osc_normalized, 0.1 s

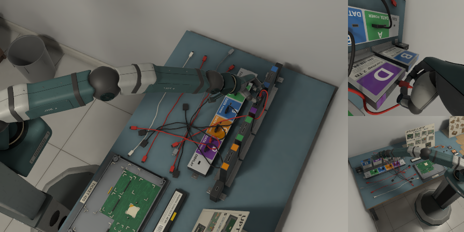R 551 -692 166, -11 -82 -57, 99 -2 -16, 3, tips 18 33 107, 18 58 108, 6 45 63. Base. Camera -175 -755 1431, 38 23 -89, 39 -92 -7

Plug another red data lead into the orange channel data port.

[0.005, 0.001, -0.001, 0.000, 0.000, 0.000, 1.00, 0.000, 0.000, 0.000, 0.000, 0.000, 0.000, 0.000, 0.000, 0.000, 0.000, 0.000, 0.000]
